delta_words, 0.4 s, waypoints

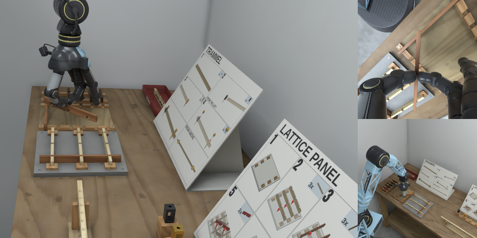R -269 503 1265, -1 100 -2, 51 2 86, 0, tips 0 -14 159, 30 96 176, 0 10 160, -30 95 176. Camera 569, 4 38 93, 99 -11 0

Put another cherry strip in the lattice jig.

R right 22 near 48 tipaway 1 ccw 25 close 1t500509495i500500500m500486492r500500500
